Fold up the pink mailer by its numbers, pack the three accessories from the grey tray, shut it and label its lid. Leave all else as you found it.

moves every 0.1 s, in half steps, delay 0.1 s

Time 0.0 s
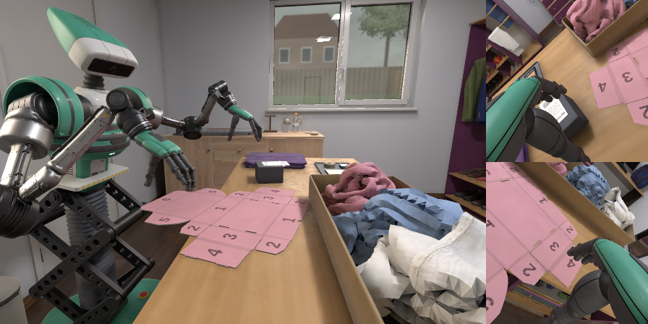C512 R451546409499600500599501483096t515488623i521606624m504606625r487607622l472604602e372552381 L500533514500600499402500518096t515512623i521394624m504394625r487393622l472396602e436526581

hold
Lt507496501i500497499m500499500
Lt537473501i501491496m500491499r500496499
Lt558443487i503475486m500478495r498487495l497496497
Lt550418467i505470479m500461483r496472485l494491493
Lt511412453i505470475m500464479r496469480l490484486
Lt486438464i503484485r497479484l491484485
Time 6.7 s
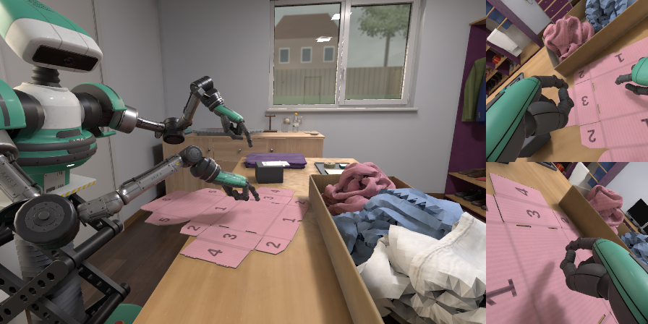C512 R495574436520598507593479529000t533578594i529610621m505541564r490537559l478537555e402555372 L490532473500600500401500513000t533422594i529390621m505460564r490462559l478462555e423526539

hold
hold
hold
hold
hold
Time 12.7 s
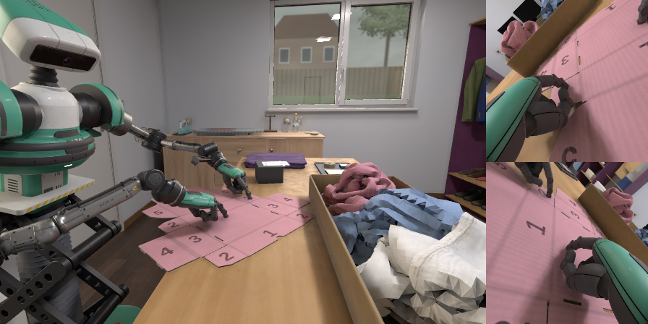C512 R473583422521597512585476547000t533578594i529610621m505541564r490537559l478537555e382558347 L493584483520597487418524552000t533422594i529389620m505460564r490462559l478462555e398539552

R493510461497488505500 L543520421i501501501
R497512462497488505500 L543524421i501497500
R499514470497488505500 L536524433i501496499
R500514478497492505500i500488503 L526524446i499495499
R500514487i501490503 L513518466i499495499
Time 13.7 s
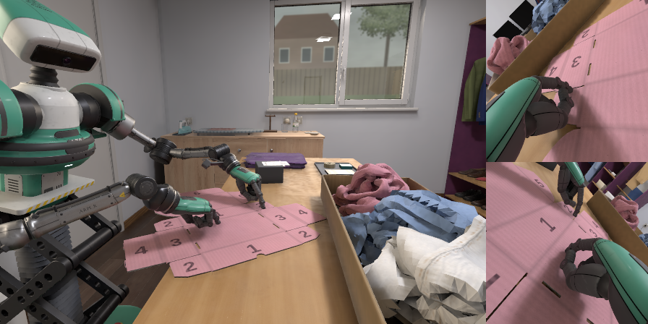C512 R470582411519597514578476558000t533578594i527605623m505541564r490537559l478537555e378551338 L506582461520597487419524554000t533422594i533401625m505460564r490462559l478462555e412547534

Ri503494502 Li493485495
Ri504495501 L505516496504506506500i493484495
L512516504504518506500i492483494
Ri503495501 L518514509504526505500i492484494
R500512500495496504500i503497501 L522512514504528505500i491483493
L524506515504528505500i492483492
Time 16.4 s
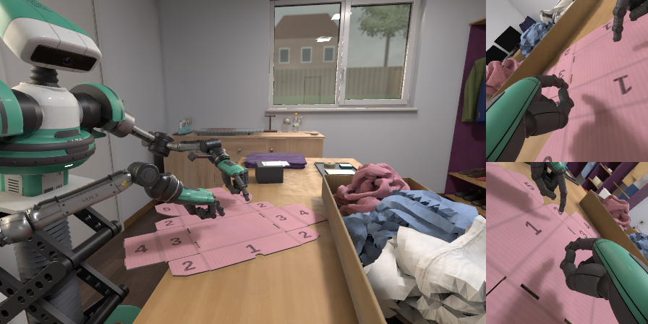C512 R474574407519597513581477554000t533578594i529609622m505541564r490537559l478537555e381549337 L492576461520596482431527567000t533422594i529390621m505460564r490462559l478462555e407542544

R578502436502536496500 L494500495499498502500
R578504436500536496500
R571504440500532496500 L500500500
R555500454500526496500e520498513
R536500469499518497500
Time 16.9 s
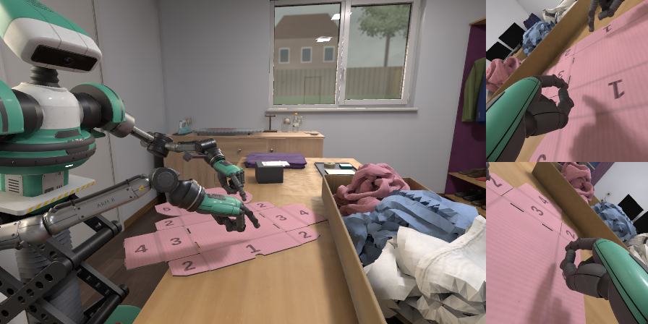C512 R494574391525596508593474526000t533578594i529609622m505541564r490537559l478537555e386550341 L490576460520596481429527565000t533422594i529390621m505460564r490462559l478462555e405542546

R517500484
hold
hold
hold
R500510500 L500510500
R501522498501502498500 L500520500
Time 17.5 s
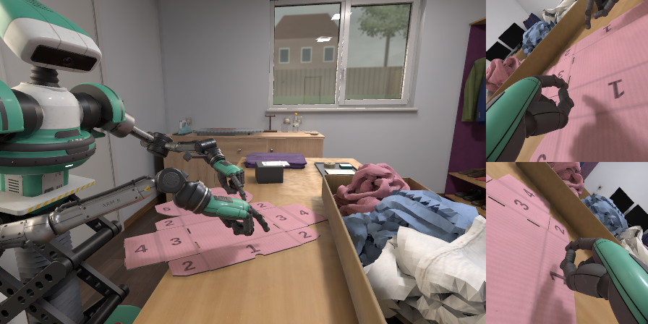C512 R497574388526596506594473521000t533578594i529609622m505541564r490537559l478537555e388550342 L490576460520596481429527565000t533422594i529390621m505460564r490462559l478462555e405542546

R501532498 L500530500
R501536498 L501534498
R500530500 L501530498
R497524501 L500522500
R498518499498500499500 L499516502
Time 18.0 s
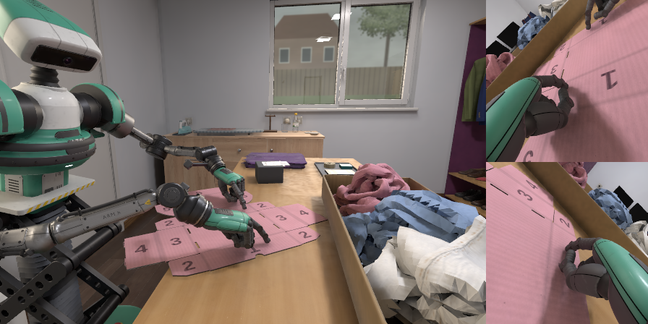C512 R498582387527596506594472520000t533578594i529609622m505541564r490537559l478537555e386552344 L490583459520596481429527565000t533422594i529390621m505460564r490462559l478462555e404545544

R498514499 L499514502500498500500
R500512500 L500512500
L501510498502500501500i499502501
hold
Ri500497501 L502508501i500503502
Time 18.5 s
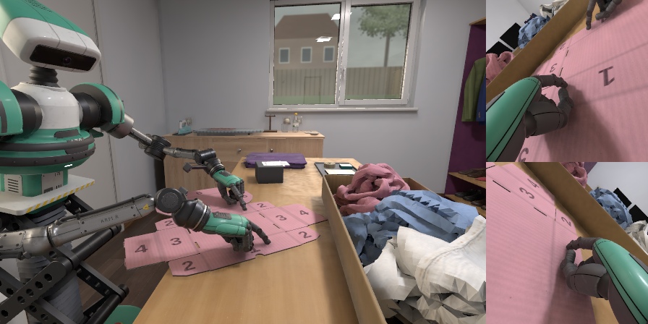C512 R497584387529596506593470520000t533578594i529612621m505541564r490537559l478537555e385553344 L490585459521596480429529564000t533422594i529388620m505460564r490462559l478462555e403545544

R503510499i500496501
R503516499 Li500504502
R498518499i500495502 Li500505502
R484518496 L497508501
R467516494 L495506502i500505502
R447514493i500492503 L493506501i500506502
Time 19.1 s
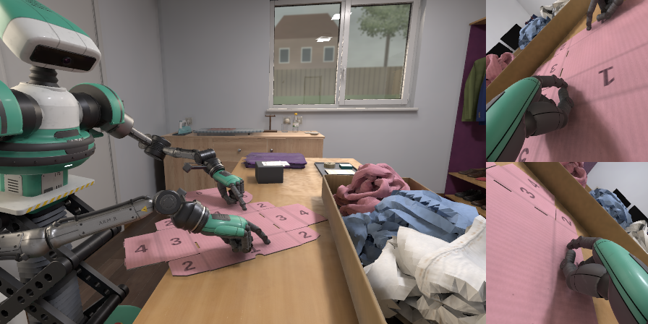C512 R496584387530595506593470520000t533578594i529616619m505541564r490537559l478537555e384553343 L489585460522595480430530564000t533422594i529388621m505460564r490462559l478462555e402545545

R432512492i500488505 L493506501i500507503
R425512493t499499501i499487505 L496506500
R425510497500500504500i499485506 L503506499i500508503
R430510505i499484506 L510506498i500509503
R436512507i499483506 L512506499
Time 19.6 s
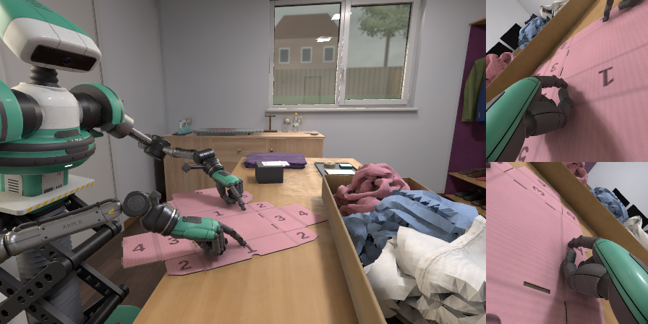C512 R480585386530595506593469520000t532578594i529617618m505541564r490537559l478537555e370553336 L489585460522596480429530564000t533422594i529388621m505460564r490462559l478462555e402545545

R446512508i500485505 L508508502
R459510510i500484505 Li498505502
R477504506i500484505
R490500502i501484505 L504508502
R496500500i500485505 Li497504501
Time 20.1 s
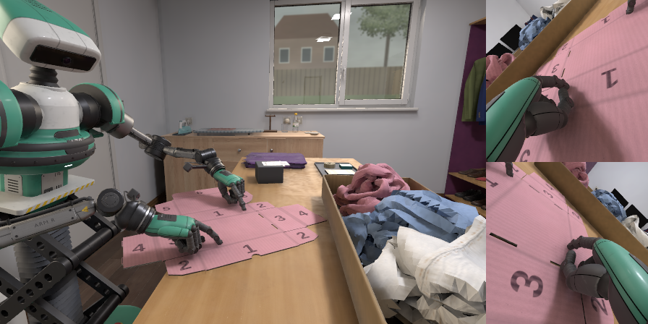C512 R468584388530595506593469519000t532578595i528614619m505541564r490537559l478537555e361552333 L490584459522595479430530565000t533422594i530392622m505460564r490462559l478462555e403545544

Ri500485505
Ri499486504 Li496503501
Ri499488504 Li496502501
hold
R500498500i499489503
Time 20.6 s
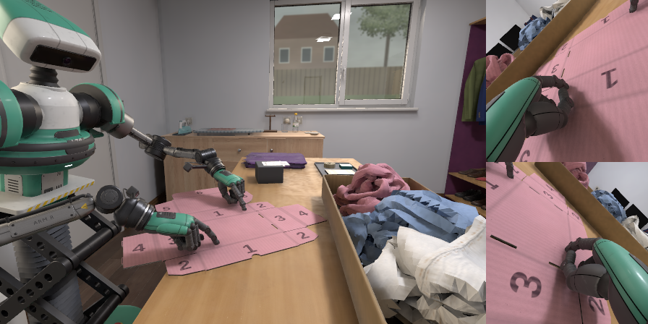C512 R468583388530595506593470520000t532578595i529608622m505541564r490537559l478537555e361552333 L490584459522595480430530565000t533422594i529391622m505460564r490462559l478462555e403545544

R498486499 Li497502501
R494472490498496504500i499490502
R488464480495490504500i500498500 L501506503
R473468461492480512500i500507498
R456480441489470521500i501511497
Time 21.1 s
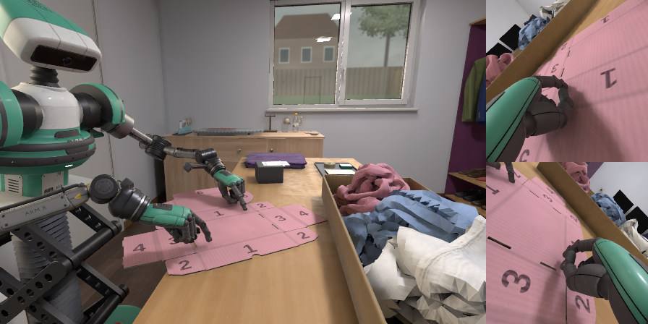C512 R465577385526596505593473526000t532578595i528598625m505541564r490537559l478537555e361547329 L490584459521596480430529565000t533422594i528390621m505460564r490462559l478462555e403545544

R448488431487464525500i501510497
R445492427486462527500i500506498 Li499504501
R443490426485462528500i500503499
R443492431486462527500 L501506503
R449498438487464525500
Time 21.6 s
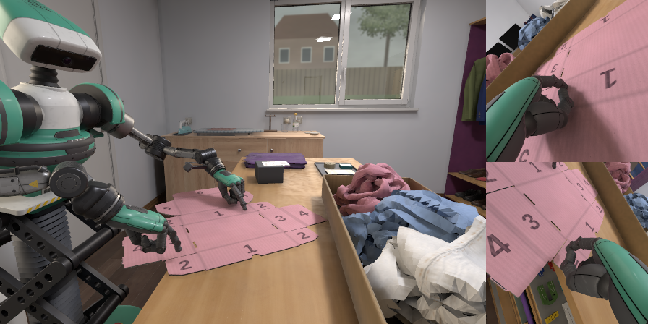C512 R449574367503600497582499558000t532578595i529609621m505541564r490537559l478537555e356521316 L490584459521596480430529565000t533422594i528390621m505460564r490462559l478462555e403545544

R455508448489468521500 Li500504502
R469526468493480514500
R482540491496490507500
R486536513498494504500
R485522526499490502500
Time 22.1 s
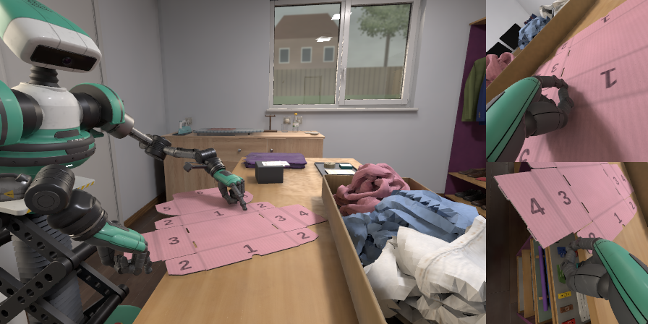C512 R440579359492599490567513573000t532578595i529610621m505541564r490537559l478537555e353514314 L490584459521596480430529565000t533422594i529390621m505460564r490462559l478462555e403545544

R474510538500478500500
R464504549500466500500 Li499505501
R460500556500458500500
R460500560500454500500 Li500504501
R464500562500456500500 Li501504502
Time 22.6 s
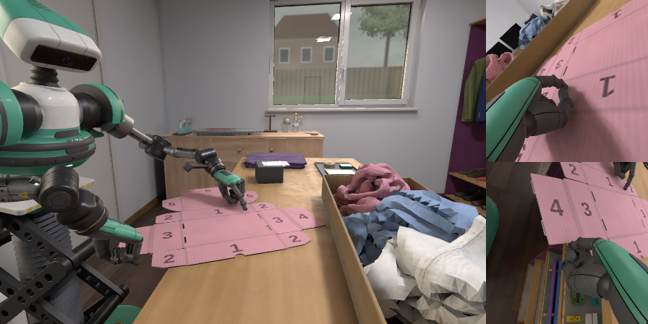C512 R431581371495599488544513589000t532578595i528609622m505541564r490537559l478537555e353517315 L490584459521596480429529565000t533422594i528391621m505460564r490462559l478462555e403545544

R468500562499460502500i501501500 Li501505502
R474498559499466502500 Li501504502
R482498552502472501500
R487500547502478501500
R489500544500480500500i500501499
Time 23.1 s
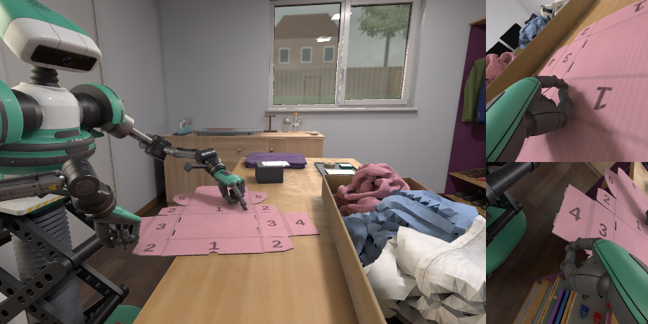C512 R424581386499599487513513598000t532578595i529609622m505541564r490537559l478537555e358527318 L490584459521596480429529564000t533422594i529390621m505460564r490462559l478462555e403545544

R490500542500482500500
R489500539500484500500
R491500531500486500500i500502499
R495500522500490500500
R498500513
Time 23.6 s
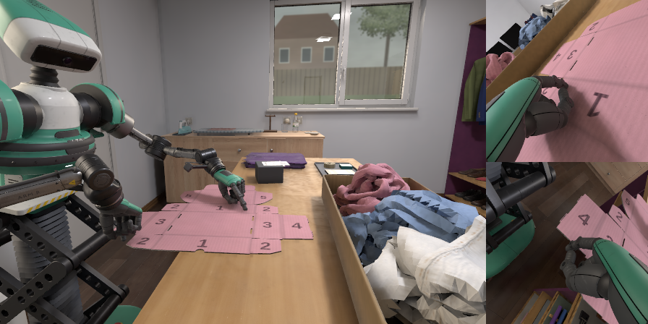C512 R421581396501599486498514599000t532578595i529610621m505541564r490537559l478537555e364536322 L490584459521596480429529564000t533422594i529389621m505460564r490462559l478462555e403545544

Li500506501
Ri499501500
hold
R501498498 Li500506502
R499488497 L497494501i500507502
R500474496i500499500 L497482501501500503500
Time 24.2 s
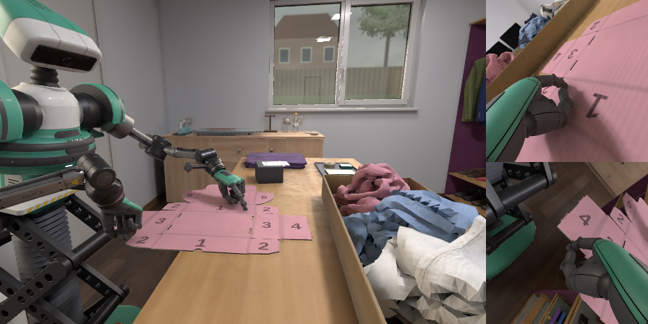C512 R421581396501599487497514599000t532578595i528611621m505541564r490537559l478537555e365537323 L490584459521596480429529564000t533422594i529390621m505460564r490462559l478462555e403545544

R505460491502500501500 L488466505496500503500i500507502
R511452492502502501500 L471456512489500503500i500499500
R533462501507506499500 L443466523479502510500i500495499
R556482513513510500500 L417478534471502517500
R577498521516514499500 L404486538467502521500i500496499
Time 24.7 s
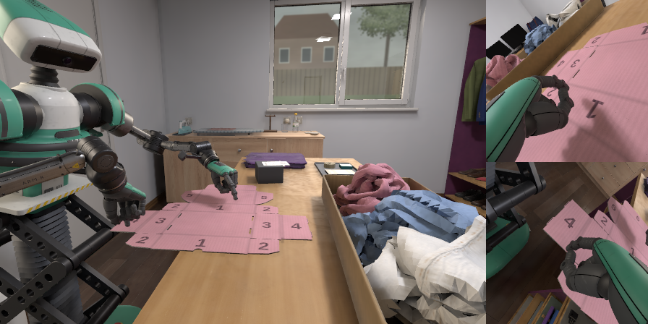C512 R426571396501600491500509600000t532578595i528610621m505541564r490537559l478537555e367535322 L481576463516594470428532561000t533422594i529393622m505460564r490462559l478462555e399540551

R582506524517516497500 L402490538467504521500
R562508519514512498500 L427494528474502516500
R538506513508506497500 L458496517484500510500
R525504508506504496500 L470496510489502508500
R524502506505504498500 L473496509490502506500e485478508
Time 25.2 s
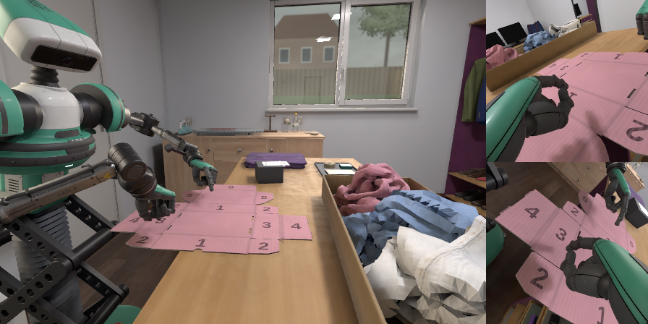C512 R442572401501600503509497600000t532578595i528610621m505541564r490537559l478537555e376542329 L462574470504586450424535555000t533422594i529390621m505460564r490462559l478462555e385520565

R523502507505504498500 L473498509490502506500e482480509
R523502507505504498500 L473498509490502506500e482480509
R521504506505504498500 L473498509490502506500e483482507
R523504507504504500500 L471498508490502506500e477492506
R529504508505506498500 L464496509487502507500e455518504
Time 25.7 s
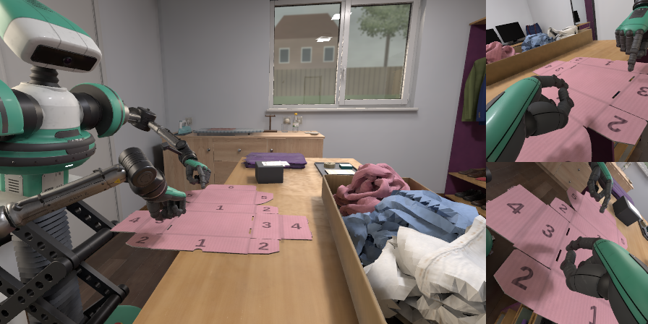C512 R448573403503600508513492599000t532578595i528610621m505541564r490537559l478537555e379545332 L455573472499582442423536552000t533422594i529390621m505460564r490462559l478462555e381514567

R537504512508508497500 L456496516486500509500
R540502514510508498500 L453496521484500510500
R542502515510508498500 L453496521484502510500
R553508516512510499500 L442502522477502515500
R572510521515512497500 L422516521463502524500e399556464
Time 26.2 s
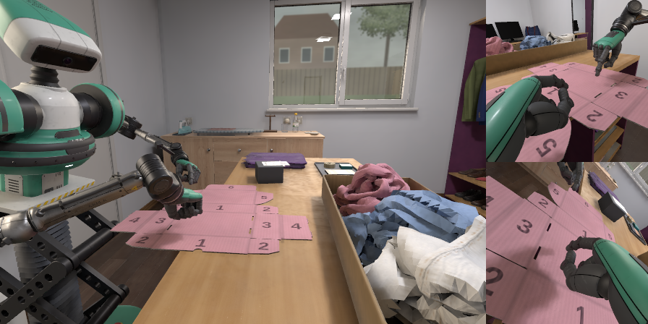C512 R458574406504599515520484597000t532578595i528610621m505541564r490537559l478537555e384548337 L444571476493573432420536548000t533422594i529390621m505460564r490462559l478462555e363523567

R571516523515512497500 L409530516451502531500e400562449
R555526519513510497500 L408542509442504535500e409572433
R533532510508508497500 L411550502439504536500e423578418
R513530502 L414554496439504536500e442570416
R502528501 L426564491439506536500e465572415
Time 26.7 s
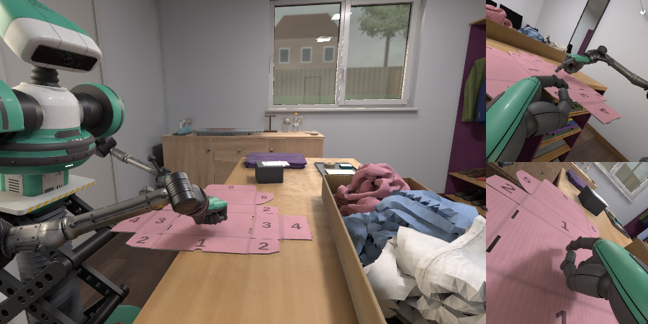C512 R475580411508596527529472592000t532578595i528610621m505541564r490537559l478537555e390551346 L417580479476525406410530531000t533422594i529390621m505460564r490462559l478462555e337541551

R500524500 L446578486442506535500e493580409
R498520499i500499501 L476578481448504532500e518578417
R498520499i500498501 L503566477460504525500e537566431
R499520502i500498502 L530544477474504516500e543556443
Ri500496502 L555518476e544540462
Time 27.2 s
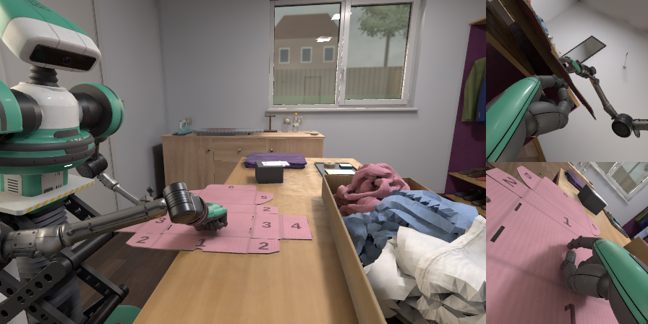C512 R475583411509595529529469591000t532578595i529615619m505541564r490537559l478537555e389553347 L409596474474473408404518522000t533422594i529390621m505460564r490462559l478462555e335561528

Ri500494503 L565502479498502504500
Rt501500500i500490504 L563494483
L558494487
Ri499489504 L555494490
Ri500490504 L554492492
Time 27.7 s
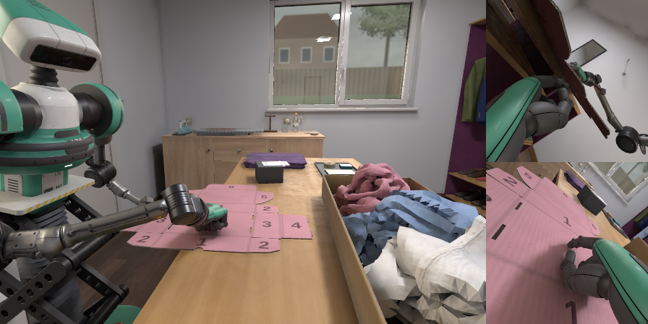C512 R475584411509595530529469590000t533578595i529617618m505541564r490537559l478537555e389553347 L423596469473469409404516523000t533422594i529390621m505460564r490462559l478462555e347569522

Ri500489504 L552492491
L552492491
R498514499i499488505 L551494492
Ri499487505 L544494493
L534496495
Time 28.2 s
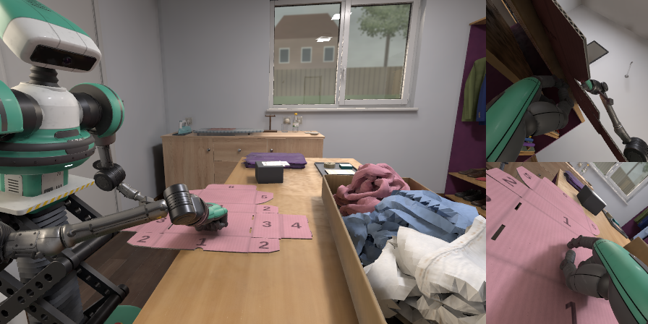C512 R475584412509595530529469590000t533578595i530616619m505541564r490537559l478537555e389553347 L439594467473469409404516523000t533422594i529390621m505460564r490462559l478462555e358572520

Ri499485506 L521498498
Ri499484506
Ri499483506
Ri498482506
Ri498481506
Ri498480506
R497520496i498480506
R497522496i498479506
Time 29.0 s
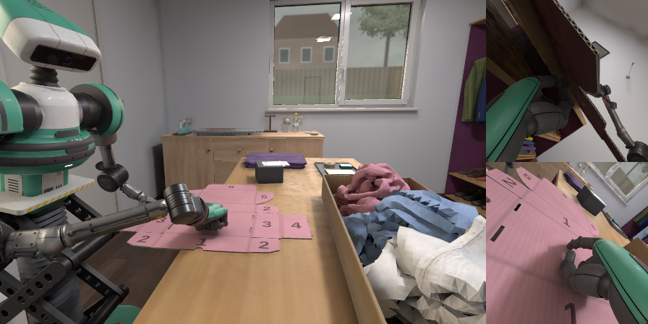C512 R475583412509595530529468590000t533578595i529614620m505541564r490537559l478537555e389553347 L442594466473469409404516523000t533422594i529390621m505460564r490462559l478462555e361572519

R497524496i498478506
Ri498477506
L503500499
Ri498476506
Ri498476506
Ri498475506
L502496501
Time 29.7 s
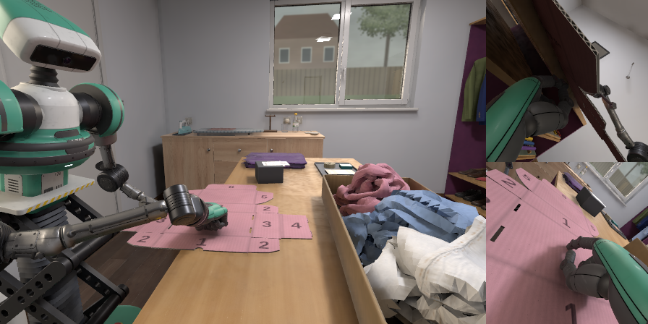C512 R475584412510594531529467590000t533578595i529613620m505541564r490537559l478537555e389553348 L442594466473469409404516523000t533422594i529390621m505460564r490462559l478462555e361572519

Ri497474507 L504490502501500498500
L503480504505500498500e490492520
Ri497473507 L504468506510500498500
L503460504514500498500
L503456499517500497500
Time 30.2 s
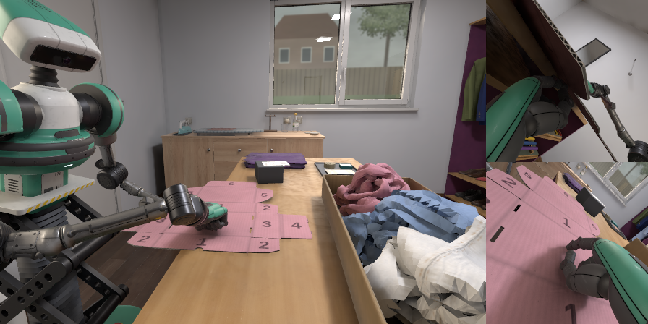C512 R475583412510594532529467590000t533578595i529612621m505541564r490537559l478537555e389553348 L442588467473475407404516524000t533422594i527391622m505460564r490462559l478462555e359571522

L501454494519500498500i503499500
L500454487520500497500i503498500
L499456479521500495500
L499460475521500495500i505497499
Ri498474505 L497464471521500498500e499478538
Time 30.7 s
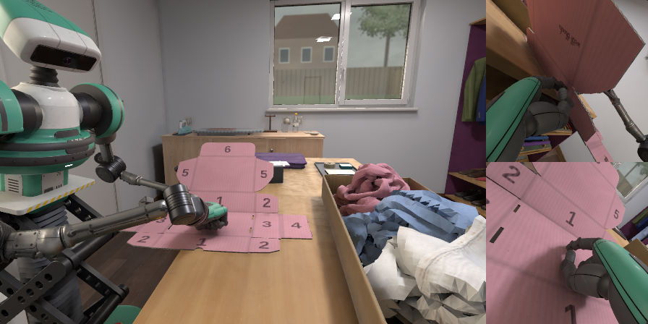C512 R475583412510594532529467590000t533578595i529611621m505541564r490537559l478537555e389553348 L442578465473494404404513526000t533422594i524392622m505460564r490462559l478462555e354566531

L497468467521502498500e505476539
Ri498473505 L497474462522502496500i506497498e510478532
L498482461522502496500i507498498e516480531
L499490463520502497500e518482527
L499492470513500497500e516486522
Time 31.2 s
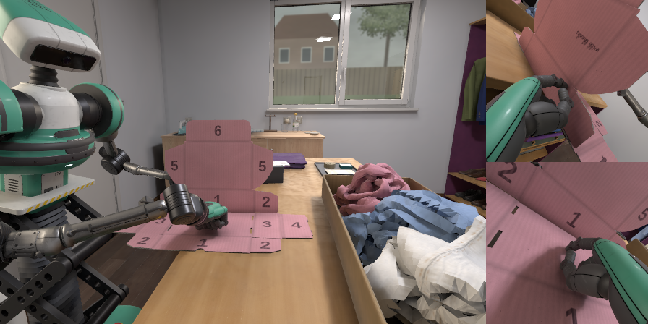C512 R475583412510594532529467590000t533578595i529608622m505541564r490537559l478537555e389553348 L441572456473514405405509529000t533422594i530388620m505460564r490462559l478462555e355559541

L498496481508500497500i503500500e510492512
Ri497477505
Li501500500
Li501501501
Ri498477505 L504504502497502501500i500502501
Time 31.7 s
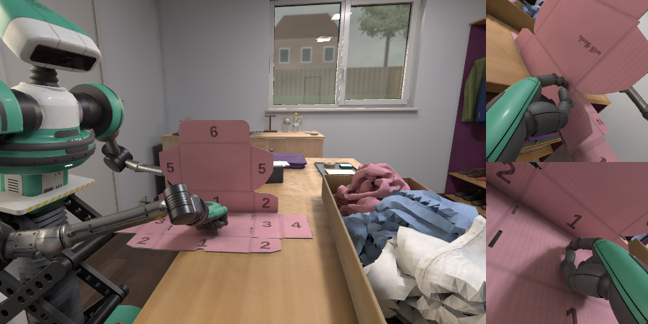C512 R475583412510594532529467590000t533578595i528609622m505541564r490537559l478537555e389553348 L441571453473519406405509529000t533422594i532387619m505460564r490462559l478462555e357557544

Ri498477505 L505506512495502502500i499503501
L507510522487502503500i499504502
Ri498477505 L506518532480500503500i498504502
Ri498478505 L507524539476500503500i498504502
L507530539476502503500i497503501
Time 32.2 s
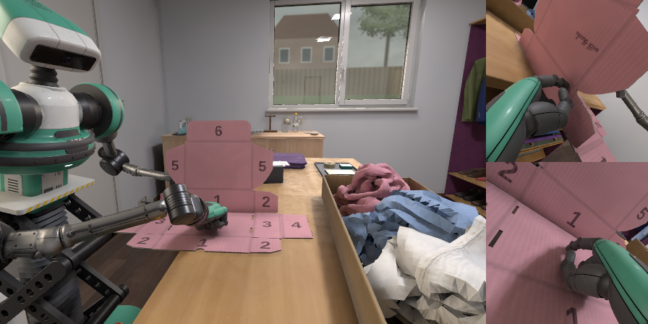C512 R475583412510594532529467590000t533578595i528609622m505541564r490537559l478537555e389553348 L441573459473508404404510527000t533422594i531389621m505460564r490462559l478462555e355560540

L509534536477502502500
R497528496 L507540530479500501500i498502501
L505538525484500501500i499501500
L504530518488500501500i500499500
Ri499478505 L504520509493500501500i501498499
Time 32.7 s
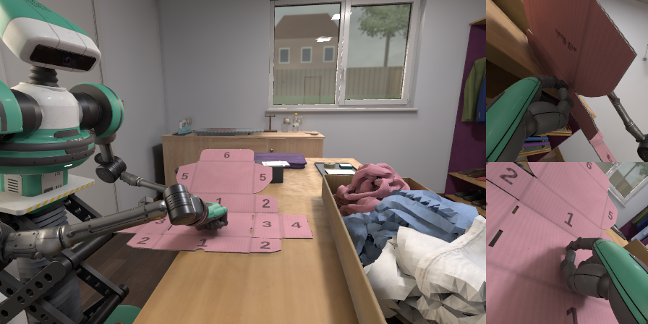C512 R475583412510594532529467590000t533578595i528609621m505541564r490537559l478537555e389553348 L442581467473489404404514526000t533422594i528393622m505460564r490462559l478462555e355566531

hold
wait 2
Ri498479505
L504502502
L506502501
hold
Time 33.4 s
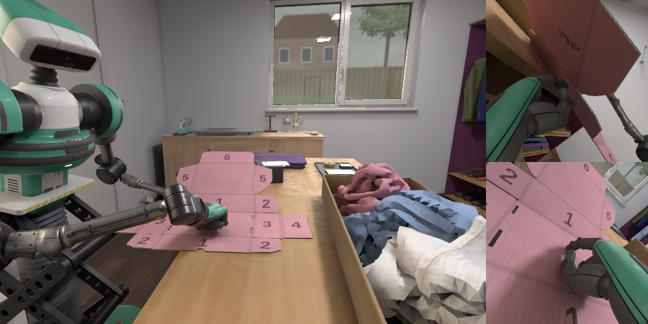C512 R475583412510594532529467590000t533578595i529609621m505541564r490537559l478537555e389553348 L442583468473487405404515525000t533422594i529391621m505460564r490462559l478462555e355567529

hold
L503502499
hold
L500502500
R497526496i498479505 L489500503
R497524496 L473500509
R497520496i498480505 L450502515
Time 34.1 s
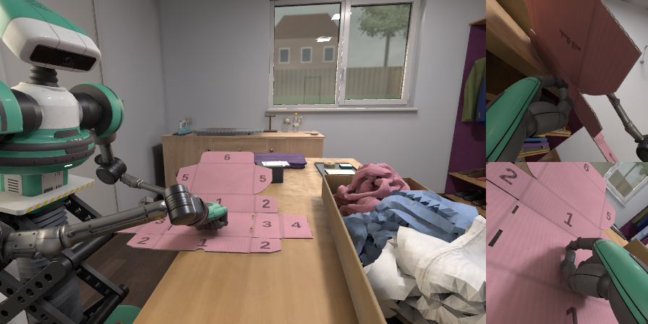C512 R475583412510594532529467590000t533578595i529609621m505541564r490537559l478537555e389553348 L442583468473487405404515525000t533422594i529391621m505460564r490462559l478462555e355567529

R497518496 L434502520500502500500e446474517
R497516496 L430506527506508492500
R497516496 L430510532512516481500
R497514496 L431510534521526468500
R497512496i499482504 L432502532529536456500
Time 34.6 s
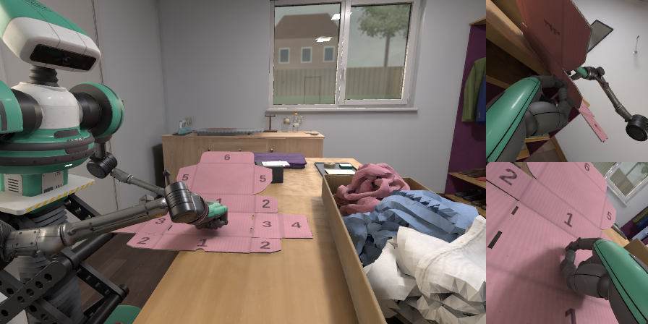C512 R475583412509595531529468590000t533578595i528608622m505541564r490537559l478537555e389553348 L424584475467494406407520531000t533422594i529391621m505460564r490462559l478462555e343561534

Ri499483504 L427480519533540449500
L426460500534540448500e487450552
Ri499485503 L445454472534540450500
L470458444534542450500
Ri500486503 L502464418533542449500
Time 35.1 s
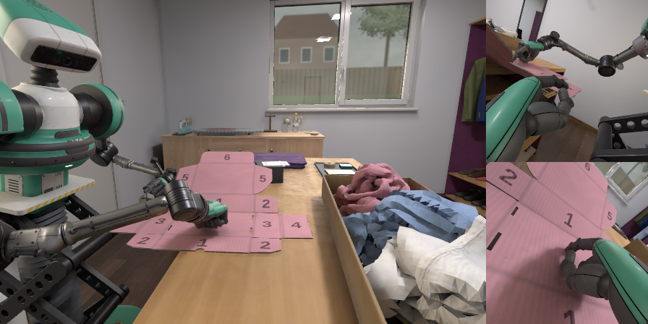C512 R475582412509595530529469590000t533578595i528607623m505541564r490537559l478537555e390553347 L406581479446536424434539565000t533422594i529391621m505460564r490462559l478462555e341550546

Ri500487503 L522470399533540449500
L532476393532538451500e632536491
Ri500488503 L533478396532534451500e633560447
L539482398531532453500e635558421
Ri499489503 L543488403530532455500e642540411
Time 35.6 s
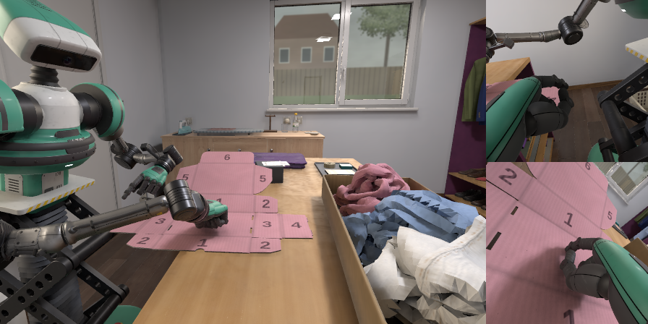C512 R475582412509595529529469591000t533578595i529607622m505541564r490537559l478537555e390553347 L408574456451579463484534593000t533422594i529391621m505460564r490462559l478462555e370557546

L548494406527532456500
L551502409527532456500
Ri499489503 L550504411526530457500
L547508416525530459500
Ri500490503 L537520436521524468500
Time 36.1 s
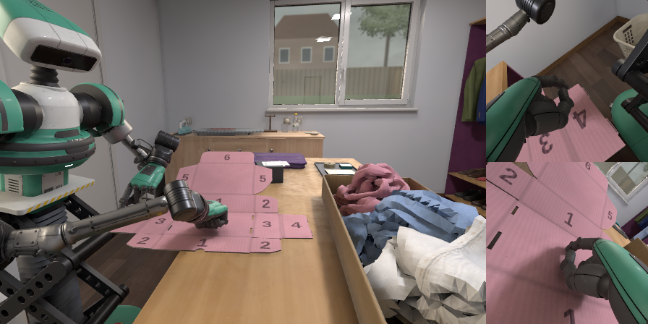C512 R475582412509595529529469591000t533578595i529608622m505541564r490537559l478537555e390553347 L422573429487599501526502596000t533422594i529391621m505460564r490462559l478462555e405561519

L525534461513514480500
L514538491505506489500
L506534514
Ri499490503 L500524536498502499500
L496510552
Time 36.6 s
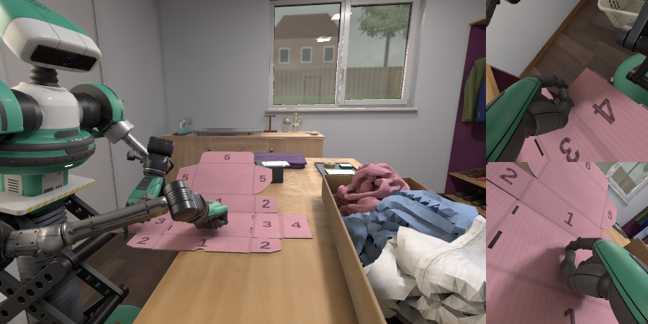C512 R475582412509595529529469591000t533578595i529609622m505541564r490537559l478537555e390553347 L429581422505599513537485592000t533422594i529390621m505460564r490462559l478462555e413559510

L494502564500504500500
L495500572502506501500
L497502575
Ri500490503 L501500577i499503501
L506500577i499503502
